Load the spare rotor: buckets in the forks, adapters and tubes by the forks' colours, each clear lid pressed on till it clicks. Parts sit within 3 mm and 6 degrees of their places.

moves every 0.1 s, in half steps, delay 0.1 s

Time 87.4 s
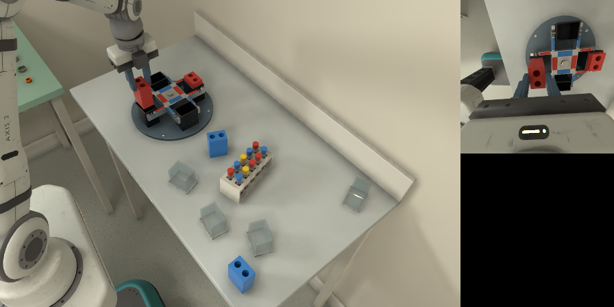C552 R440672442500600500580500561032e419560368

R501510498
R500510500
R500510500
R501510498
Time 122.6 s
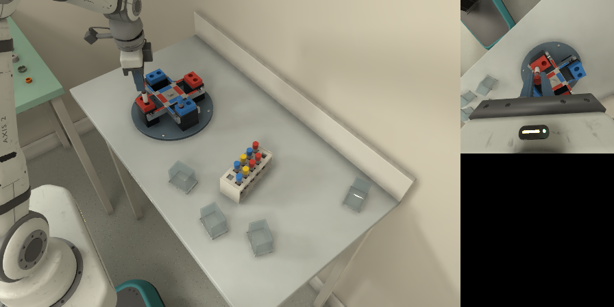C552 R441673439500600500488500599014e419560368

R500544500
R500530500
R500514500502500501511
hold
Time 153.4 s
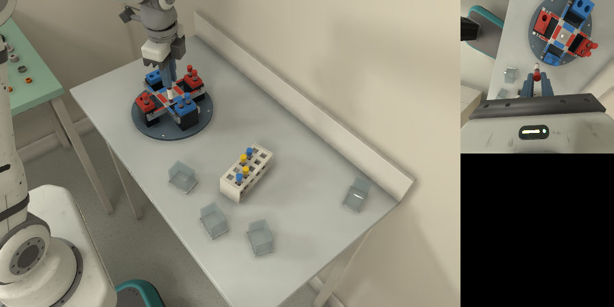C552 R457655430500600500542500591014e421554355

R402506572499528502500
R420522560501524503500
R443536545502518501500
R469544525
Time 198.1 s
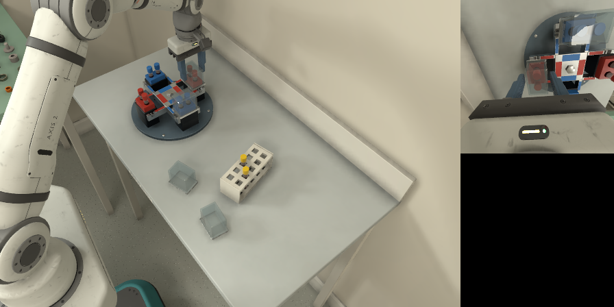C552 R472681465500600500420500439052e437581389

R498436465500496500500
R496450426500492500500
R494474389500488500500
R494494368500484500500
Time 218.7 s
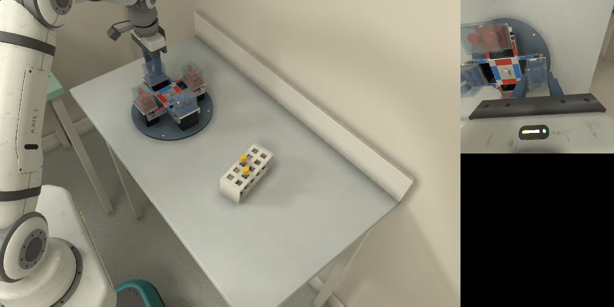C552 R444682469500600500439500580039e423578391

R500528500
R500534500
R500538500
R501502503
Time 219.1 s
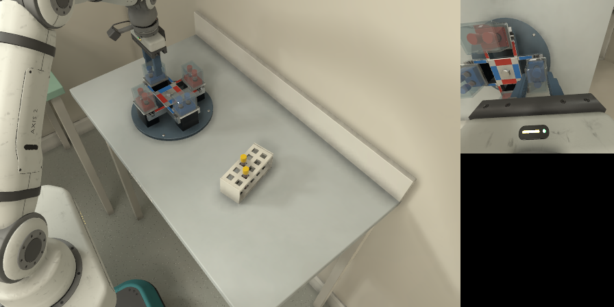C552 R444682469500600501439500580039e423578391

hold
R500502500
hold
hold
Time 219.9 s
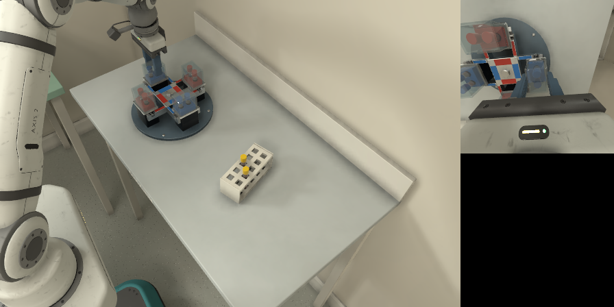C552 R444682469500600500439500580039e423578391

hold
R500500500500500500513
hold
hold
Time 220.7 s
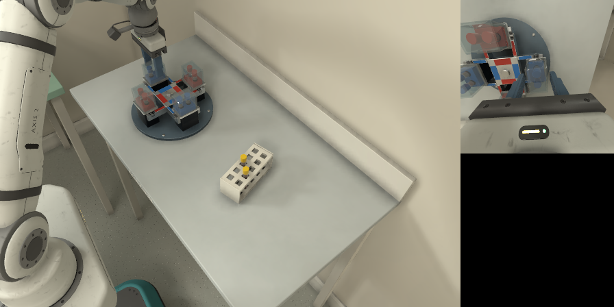C552 R444682469500600500439500580052e423578391

R499474497499500502528
R499450497
R499430497
R498414493
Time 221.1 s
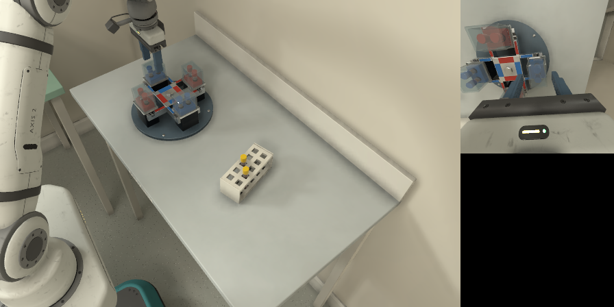C552 R444673469499600500439500580068e423575387

R496414483
R491424462
R487436444498500499500
R481454431
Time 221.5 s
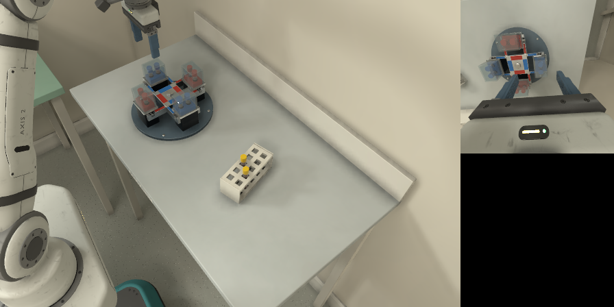C552 R443657462500600500439500580080e420566378

R480470428
R485484443
R491488462
R496496483
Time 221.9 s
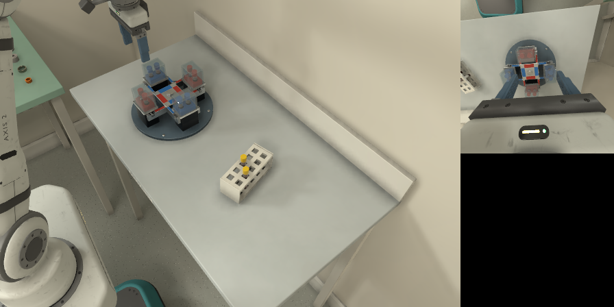C552 R439653451500600500439500580080e417559367

hold
hold
R500500500
hold
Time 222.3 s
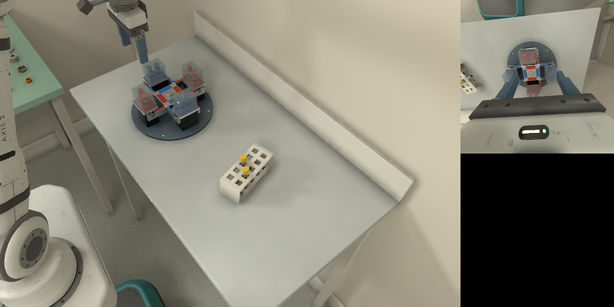C552 R439652450500600499439500580080e417559367

hold
hold
hold
hold
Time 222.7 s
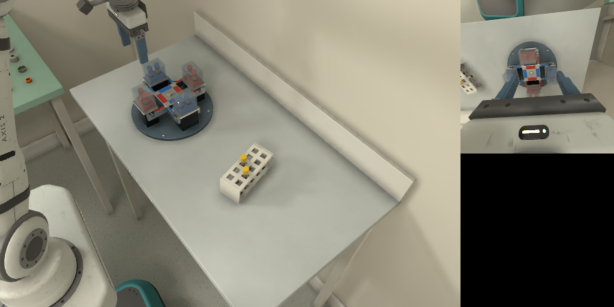C552 R439652450500600499439500580080e417559367

hold
hold
hold
hold
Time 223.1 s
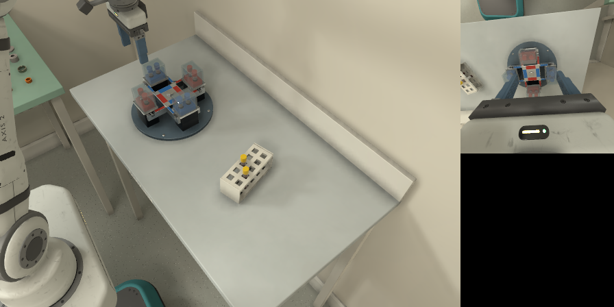C552 R439652450500600499439500580080e417559367

done
